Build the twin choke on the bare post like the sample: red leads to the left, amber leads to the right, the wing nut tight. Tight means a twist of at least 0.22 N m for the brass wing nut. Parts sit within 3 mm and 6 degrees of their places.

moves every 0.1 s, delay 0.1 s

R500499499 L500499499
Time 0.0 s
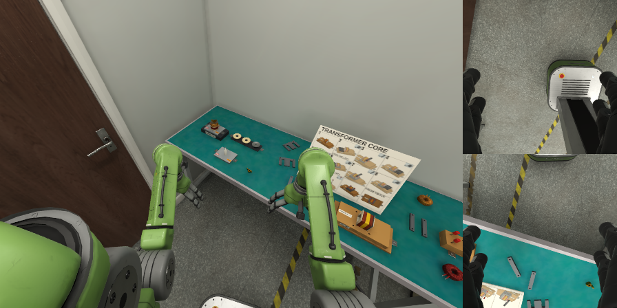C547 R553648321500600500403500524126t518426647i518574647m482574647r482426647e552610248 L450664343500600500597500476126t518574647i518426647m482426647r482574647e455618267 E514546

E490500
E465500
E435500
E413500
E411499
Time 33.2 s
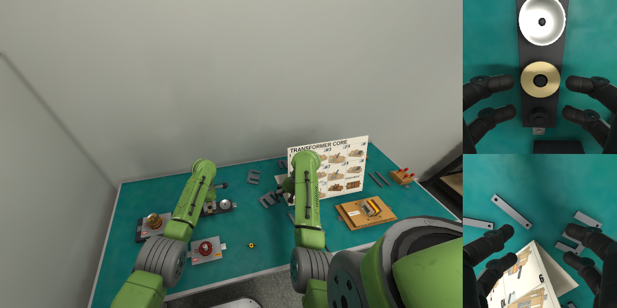C546 R562673345500600499411500545055t519464647i518536646m482535646r482464646e550626271 L474690351500600500521500402049t519533632i518467632m482467632r482533632e459621275 E488546

hold
hold
hold
hold
R498499499 L499499499
hold
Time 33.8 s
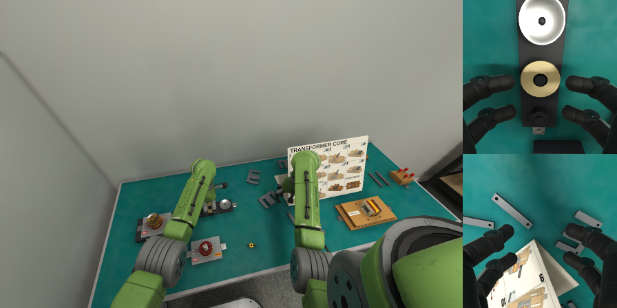C546 R562673345500600500411500545055t519464647i518536646m482535646r482464646e550626271 L474690351500600500521500402049t519533632i518467632m482467632r482533632e459621275 E488546

hold
hold
L499509498t500500499i500501499m500501499r500499499
L499519498
L499521499
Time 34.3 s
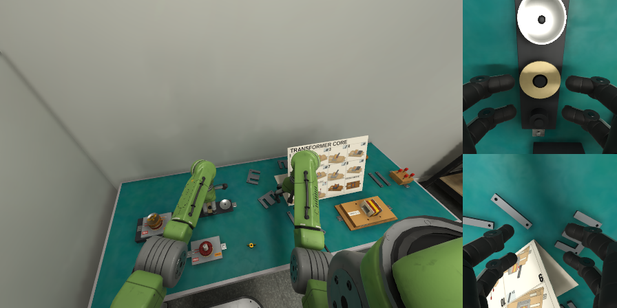C546 R562673345500600500411500545055t519464647i518536646m482535646r482464646e550626271 L474693351500600500521500402049t519532631i518468631m482467631r482532632e459621276 E488546

L499517500
L500513499
L500509498
L500504498
hold
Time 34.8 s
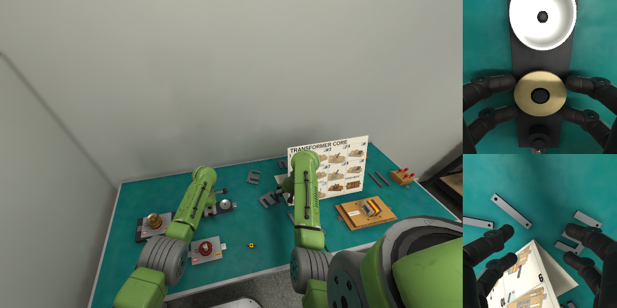C546 R562673345500600500411500545055t519464647i518536646m482535646r482464646e550626271 L474701351500600500521500402048t519532631i518468631m482468631r482532631e459623276 E488546

L499499499
hold
Lt500498500i500503500m500503500r500498500
Lt500495500i500505500m500505500r500496500
L500500499t500496500i500505500m500505500
Lt500502500i500501500m500505500r500494499
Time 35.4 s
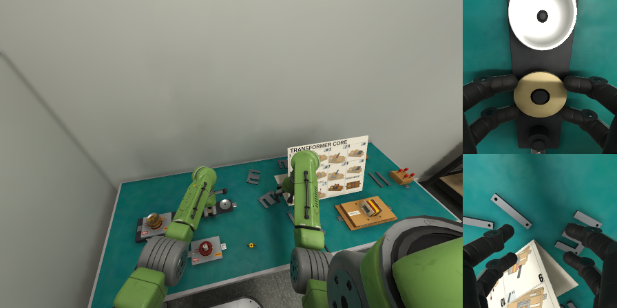C546 R562673345500600500411500545055t519464647i518536646m482536646r482464646e550626271 L474701351500600500521500402043t519530631i518471631m482471631r482529631e459624276 E488546

Lt500497499i500502499m500502499r500498499
Lt500494498i500507498m500505498r500494498
L499498499t500491497i500511496m500509496r500490496
L499486498i500512496m500510496r500489496
L499472496t500497499i500505498m500505498r500495498
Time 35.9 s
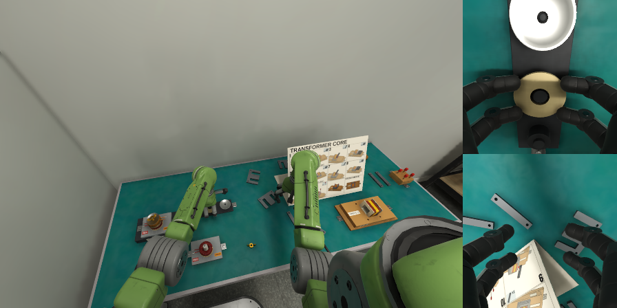C546 R562673345500600500411500545055t519464647i518536646m482535646r482464646e550626271 L474701351500600500521500402038t519527630i518473630m482474630r482526630e459624276 E488546

L498460488i500504499m500504499r500496499
L496457476m500504499
L495465463
L494478453
L492490447
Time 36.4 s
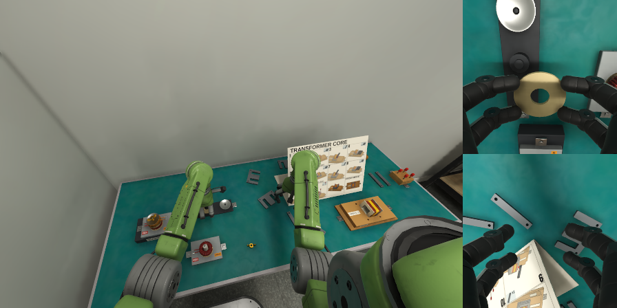C546 R562673345500600500411500545055t519464647i518536646m482535646r482464646e550626271 L473682339500600501521501402039t519527630i518473630m482473630r482527630e457622265 E488546

L492497445e490508452
L493500445e490508451
L493501447
L494501454499499500500
L495501463
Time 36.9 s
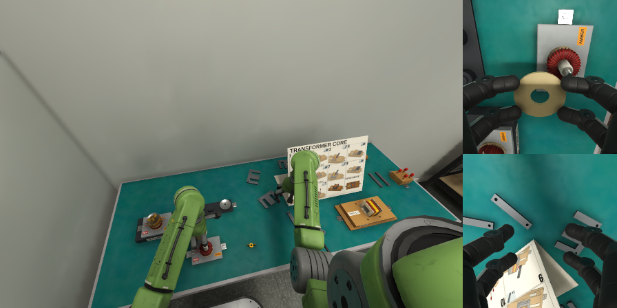C546 R562673346500600500411500545055t519464647i518536646m482535646r482464646e550626271 L469680311500600501521501402039t519527630i518473630m482473631r482527630e452626238 E488546

L497501479
L499500493
hold
L500500499
L501501499
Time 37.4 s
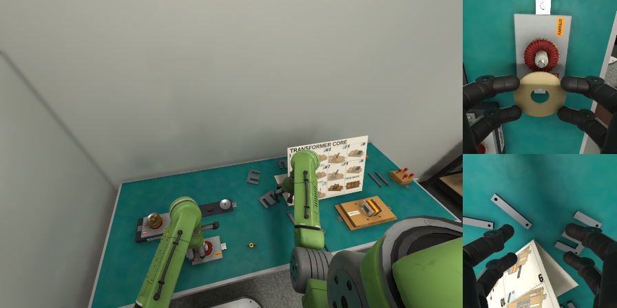C546 R562673346500600500411500545055t519464647i518536646m482535646r482464646e550626271 L468680304500600500522500402039t519527630i518473630m482473631r482527630e450625229 E488546

L507503499
L514507501
L514510502
L510513502
L505516500500500500500
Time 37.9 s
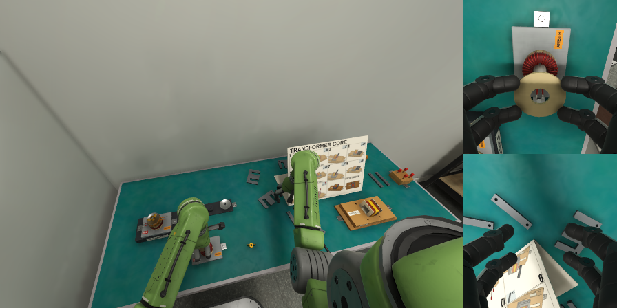C546 R562673346500600500411500545055t519464647i518536646m482535646r482464646e550626271 L473684305500600500522500402039t519527630i518473630m482473631r482527630e451626231 E488546

L501517499
L499514499
L499511499
L500512499
L500513499
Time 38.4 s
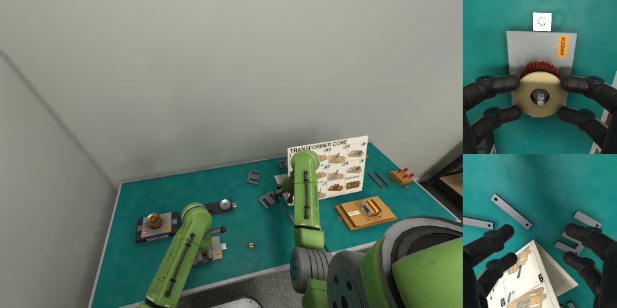C546 R562673346500600500411500545055t519464647i518536646m482535646r482464646e550626271 L474692305500600500522500402039t519527630i518473630m482473631r482527630e451628232 E488546

L499512499
L499510499
hold
hold
Lt500498499i500503499m500504498r500496498
Lt500499500i500501500m500501500r500499500
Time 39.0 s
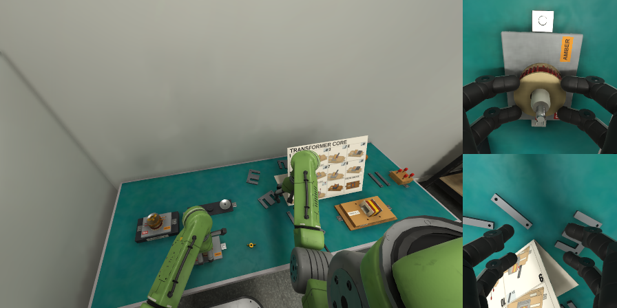C546 R562673346500600500411500545055t519464647i518536646m482536646r482464646e550626271 L474697305500600500522500402039t519527630i518472630m482473630r482527630e451630232 E488546

Lt500501500i500499500m500499500r500501500
Lt500502500
Lt500503500i500498500m500498500r500502500
L500497499t500503500i500497500m500497500r500503500
L500485499t500503500i500496501m500496500r500504500
L501473501i500498500
L503466508i500499500r500501500
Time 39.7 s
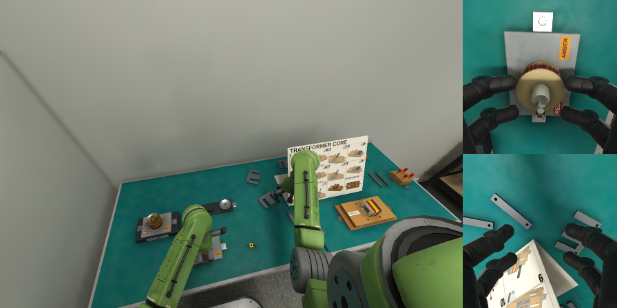C546 R562673346500600500411500545055t519464647i518536646m482536646r482464646e550626271 L474693305500600500522500402047t519532630i518469631m482469630r482531630e451629232 E488546

L507466519
L512477533
L517490544
Re500499500 L519497548e517497549
L519498549
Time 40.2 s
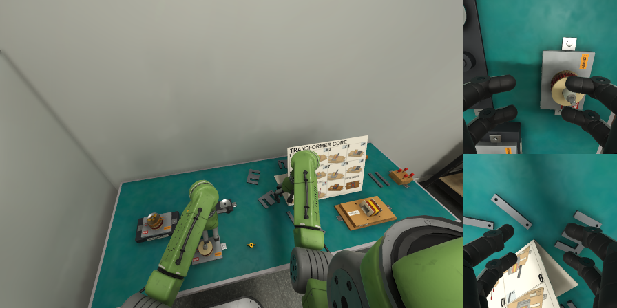C546 R562673346500600500411500545055t519464647i518536646m482536646r482464646e550626271 L480681322500600499522499402048t519532630i518468630m482468630r482532630e456624246 E488546

L518499548
R500499498 L518500547
L518506546
L516511544
L511518532
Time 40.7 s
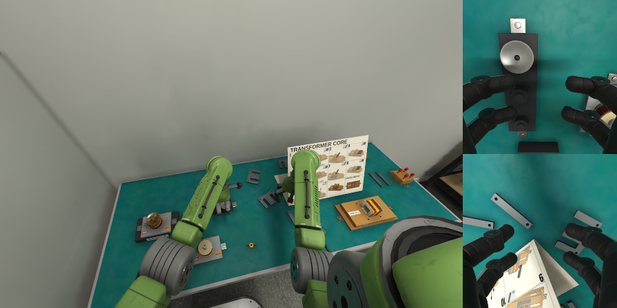C546 R562672345500600500411500545055t519464647i518536646m482535646r482464646e550625271 L490682348499600499522499402048t519532630i518468630m482468630r482532630e465617273 E488546

L506521518
L501515506
hold
hold
L499500498
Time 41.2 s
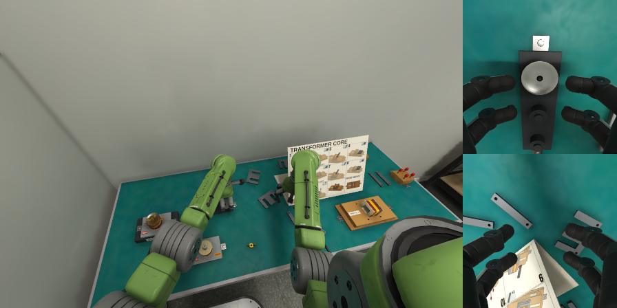C546 R562672345500600500411500545055t519464647i518536646m482536646r482464646e550625270 L492689355499600499522500402048t519532630i518468630m482468630r482532630e468615282 E488546

hold
hold
L500500499
hold
hold
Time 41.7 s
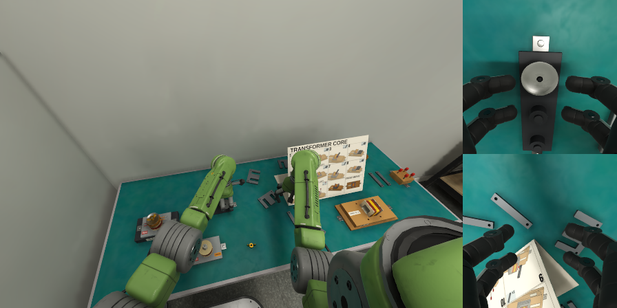C546 R562672345500600500411500545055t519464647i518536646m482535646r482464646e550625270 L493689355500600500522500402048t519532630i518468630m482468630r482532630e468615282 E488546

hold
L499509499t500499501i500502500m500502500r500498500
L499518500t500497500i500505499m500506499r500495499
L499520499t500499501i500501500m500502500r500499500
L500517499t500497499i500505499m500505499r500495499
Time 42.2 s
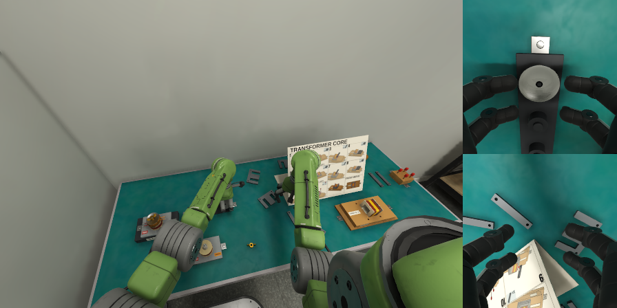C546 R562672345500600500411500545055t519464647i518536646m482535646r482464646e550625271 L493694355500600500522500402043t519530631i518471630m482471630r482529630e468616283 E488546

L500513499t499500500i500498501m500498501r500502501
L499509499r500502501
L499504498t500501500
hold
hold
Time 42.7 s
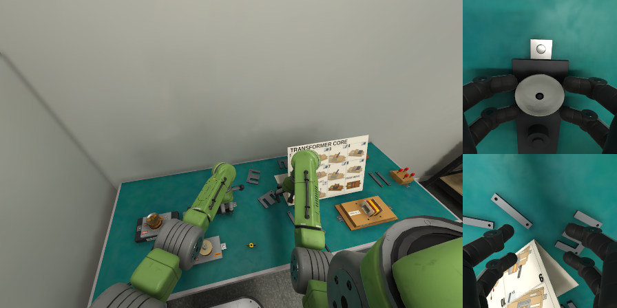C546 R562672345500600500411500545055t519464647i518536646m482536646r482464646e550625270 L493700355500600500522500402044t518530630i518470631m482470631r482530631e469617284 E488546

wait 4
L499498499
hold
hold
hold
R506494493500495500500t500497500i500503501m500504501r500497501 L499500498t500493500i500505500m500505500r500495500
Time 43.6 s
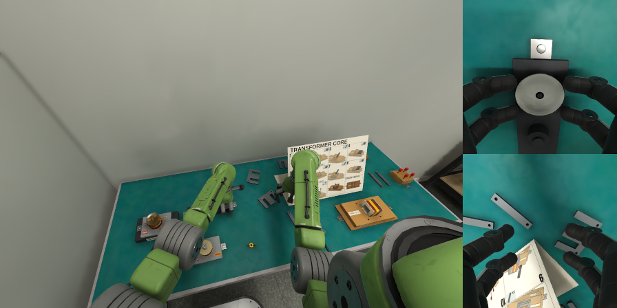C546 R562672345500600500411500545055t519464647i518536646m482536646r482464646e550625271 L493700355500600500522500402045t519530630i518470631m482470631r482530631e469617284 E488546

R515490486500490500500
R524491479501484500500 Li500505500m500505500r500495500
R530496475500480500500i500501500m500501500r500499500 Lt500502500i500501500m500501500r500499500
R526499477500482500500t500499500 Lt500500499i500504498m500505498r500496498
R519499483500487500500 L500498499i500505498m500506498r500495498
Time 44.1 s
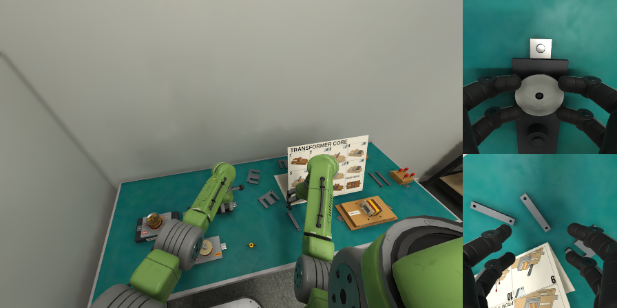C546 R573669337500600500402500521061t519462647i518539647m482539647r482461647e551626266 L492700355500600500522500402036t519526630i518474631m482474631r482526631e469617284 E488546

R510499491500493500500 L499485499t500497499i500506498m500506498r500494498
L499469498
R499499498 L498457494
R499499498 L497450488
L496450478e494496481
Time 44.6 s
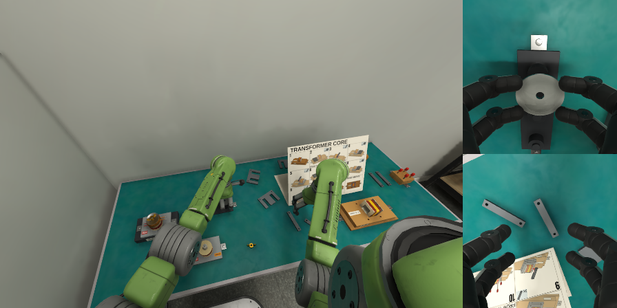C546 R577670333499600500401499512062t519461647i518539647m482539647r482461647e551627263 L492686353500600500522500402034t519526630i518475630m482475630r482525630e468616281 E488546

L495457469
L492471458499501500500
L491484450
R499499499500500499500 L490494446
L490499445
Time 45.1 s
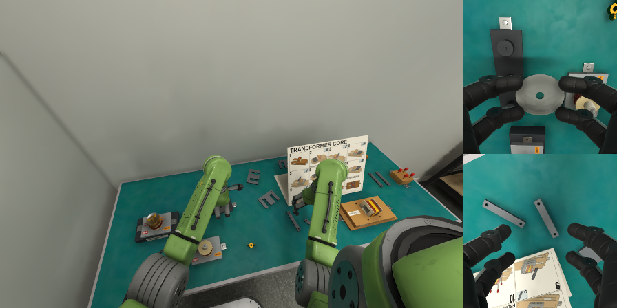C546 R577670333499600500401499512062t519461647i518539647m482539647r482461647e551627263 L489670333500600501521501402034t519526630i518475630m482475630r482525630e463617263 E488546

L490500444
L490500446
L491500453e485503461
L493501462e488505470
L496501478e493503484
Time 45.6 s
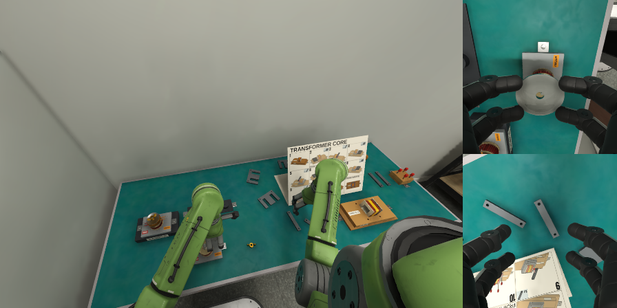C546 R577670334500600500401500512062t519461647i518539647m482539647r482461647e552627264 L484669307500600501521501402034t519526630i518475630m482475630r482525630e454619239 E488546

L498500492e498500496
Le500500501
hold
L500500499
B500497500
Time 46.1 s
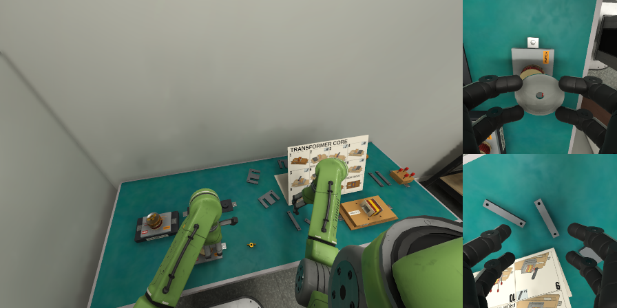C546 R577669334500600500401500512062t519461647i518539647m482539647r482461647e551626264 L484669303500600500521500402034t519526630i518475630m482475630r482525630e452619234 E488546

B501492500
B502487500
B503481500
B503475500
B504470500
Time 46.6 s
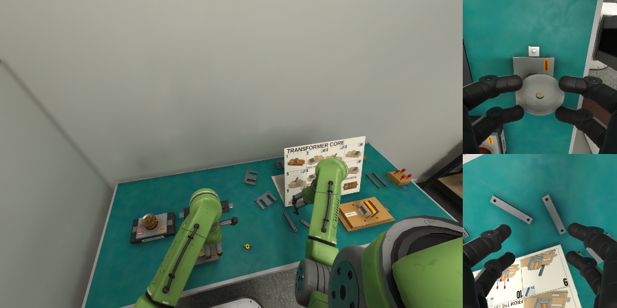C546 R578669334500600500401500512062t519461647i518539647m482539647r482461647e551627264 L484669304500600500521500402034t519526630i518475630m482475630r482525630e452619234 E488546

B504466500
B505461500
B505457500
B506453500
B506449501
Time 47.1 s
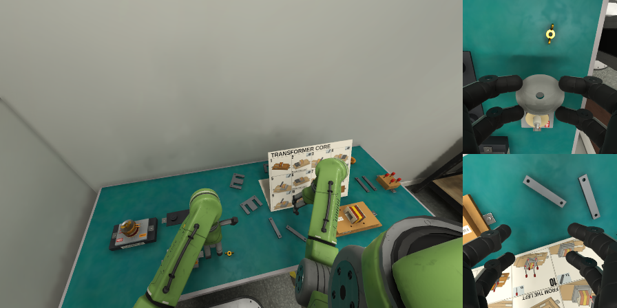C546 R577669334500600500401500512062t519461647i518539647m482539647r482461647e550626263 L484669303500600500521500402034t519526630i518475630m482475630r482525630e451619234 E488546

B507446501
B507443500
B508441500
B508438500
B508437500
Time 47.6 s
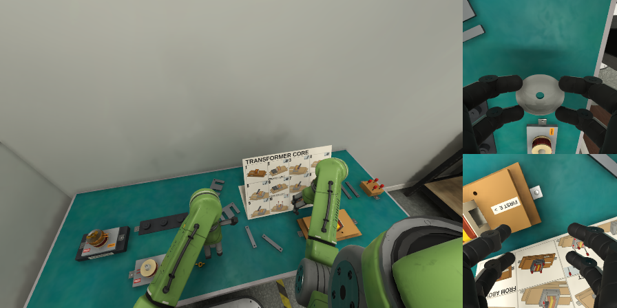C546 R577669334500600500401500512062t519461647i518539647m482539647r482461647e549626263 L484669303500600500521500402034t519526630i518475630m482475630r482525630e449619233 E488546

B508436500
B508436500
B508436500
B508436501
B508437501
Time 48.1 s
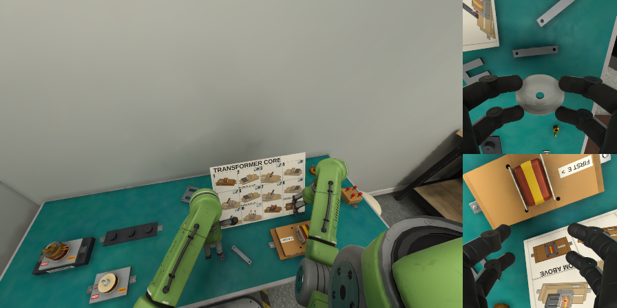C546 R577669334500600500401500512062t519461647i518539647m482539647r482461647e548626263 L484669303500600500521500402034t519526630i518475630m482475630r482525630e449619233 E488546

B508439500
B508441500
B508443500
B507445500
B506448500
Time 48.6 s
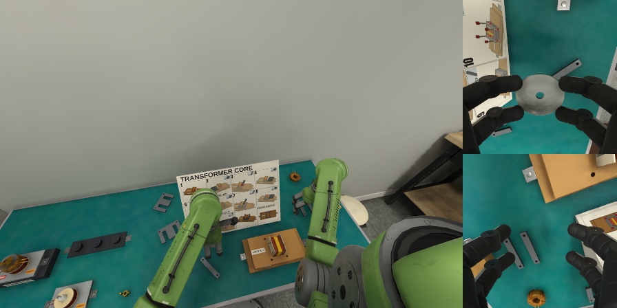C546 R577669334500600500401500512062t519461647i518539647m482539647r482461647e548626263 L483669303500600500521500402034t519526630i518475630m482475630r482525630e449619233 E488546

B506452500
B506457500
B505461500
B504466501
B504470501
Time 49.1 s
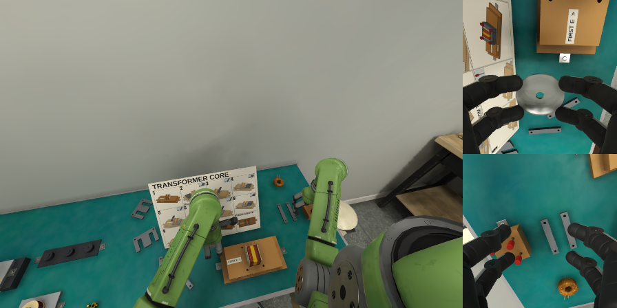C546 R576669334500600500401500512062t519461647i518539647m482539647r482461647e550626263 L483669303500600500521500402034t519526630i518475630m482475630r482525630e451619234 E488546

B503475500
B502481500
B502486500
B501491500
hold
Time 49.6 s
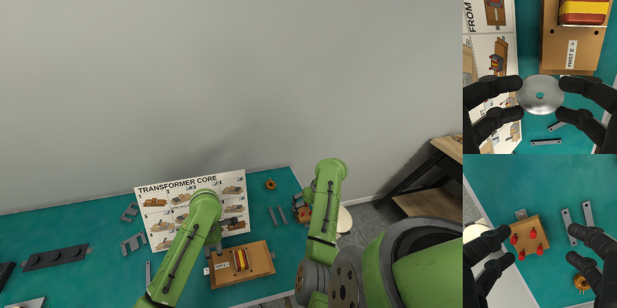C546 R577669334500600500401500512062t519461647i518539647m482539647r482461647e550626263 L483669303500600500521500402034t519526630i518475630m482475630r482525630e451619234 E488546

hold
R497499501
R492499513
R486500528
R480501540
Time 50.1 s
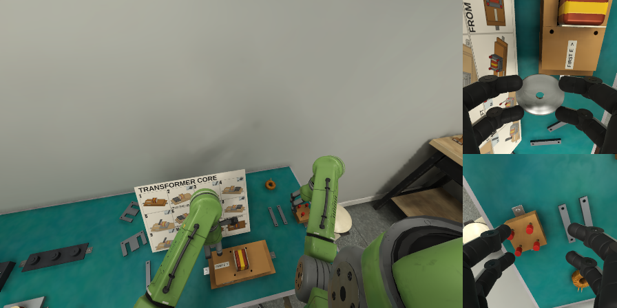C546 R575669338500600500401500512062t519461647i518539647m482539647r482461647e552626266 L484669304500600500521500402034t519526630i518475630m482475630r482525630e453619235 E488546

R476502547
R475501549
R474500548
R473501548
R474504547
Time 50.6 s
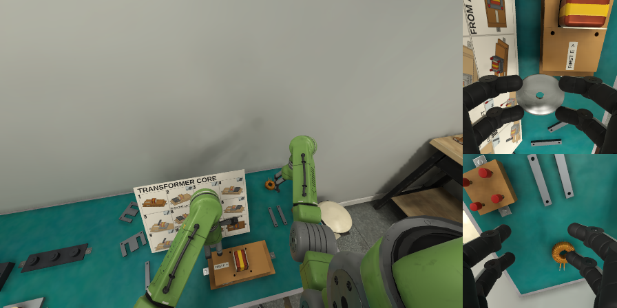C546 R563670360500600499401500512062t519461647i518539647m482539647r482461647e552622286 L484669303500600500521500402034t519526630i518475630m482475630r482525630e452619234 E488546

R477515543
R480525538
R487531524
R494529511
R498518502
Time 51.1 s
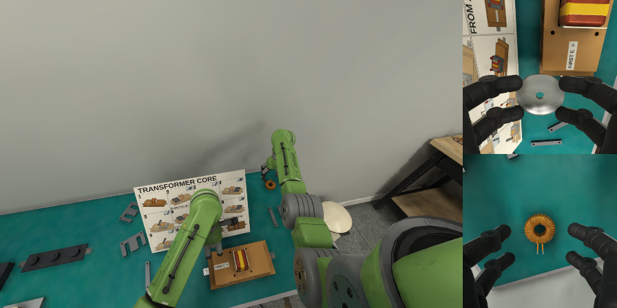C546 R552682382500600499401500512062t519461647i518539647m482539647r482461647e549617305 L484669303500600500521500402034t519526630i518475630m482475630r482525630e452619233 E488546

hold
R500500497
hold
R500501500t500503500i500497500m500497500r500503500e500493502
R500505502i500496499m500496499r500504499e500492504
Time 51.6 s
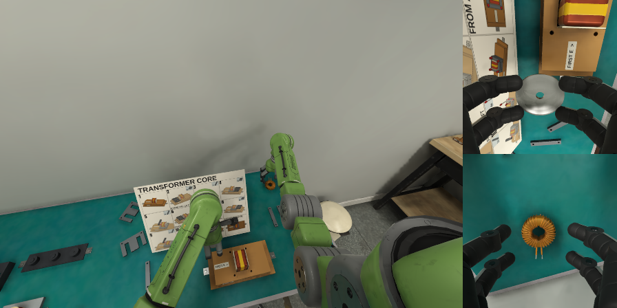C546 R552686383500600500401500512062t519461647i518539647m482539647r482461647e549619306 L484669303500600500521500402034t519526630i518475630m482475630r482525630e452619234 E488546

R501509504t500507499i500490498m500490498r500510498
R502512502t500502500i500498500m500498500r500502500
R501512502r500499500
R500519500i500503501m500503501
R500523499t500499500i500502500r500498500
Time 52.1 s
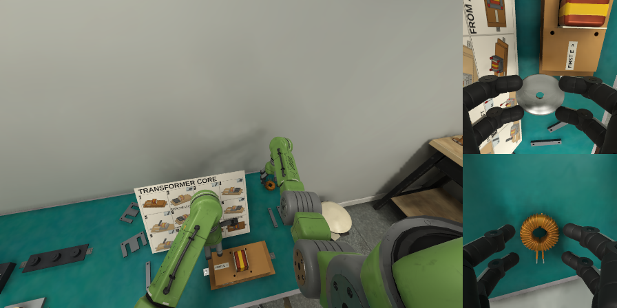C546 R552693385500600500401500512052t519465647i518534647m482534647r482466646e549618308 L484670303500600500521500402034t519526630i518475630m482475630r482525630e452620233 E488546

R500519498
R499511499
R499504499
hold
hold
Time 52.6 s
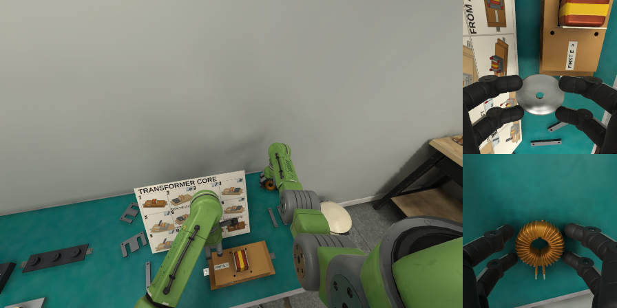C546 R552701384500600500401500512055t519465647i518535646m482535647r482465646e549618309 L484670303500600500521500402034t519526630i518475630m482475630r482525630e452620233 E488546

hold
hold
R500499499
hold
hold
R500498499
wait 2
R500500498t500503500i500497500m500497500r500502500
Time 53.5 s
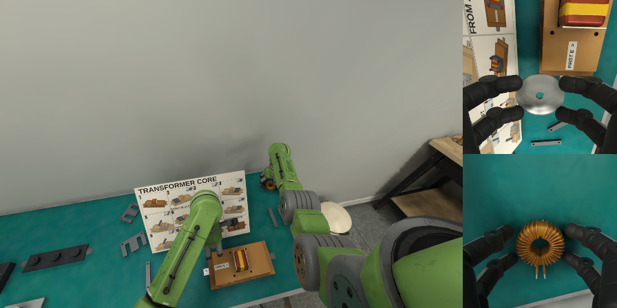C546 R553700385500600500401500512055t519465647i518535646m482535647r482465646e549619309 L484670303500600500521500402034t519526630i518475630m482475630r482525630e452620233 E488546

Rt500505500i500495500m500495500r500505500
Rt500505500m500495500
Rt500505500i500495500m500495500r500505500
Rt500505500i500495500m500499500r500505500
Rt500501500i500499500m500499500r500501500
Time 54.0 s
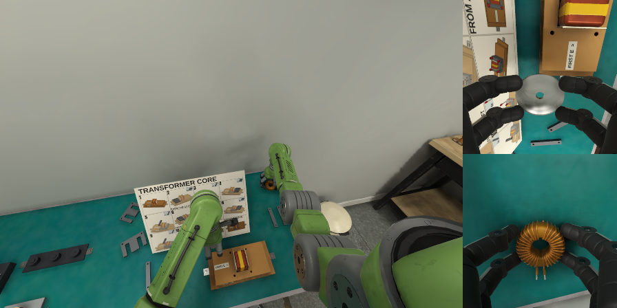C546 R553701384500600500401500512044t519470647i518531647m482531647r482470646e549619309 L484670303500600500521500402034t519526630i518475630m482475630r482525630e452620233 E488546

Rt500504499i500494499m500492498r500506499
R499497499t500508497i500487497m500485496r500512497
R499486499t500512496i500483495m500482495r500516495
R500471499t500511497
R500457496500502500500i500486496r500515496
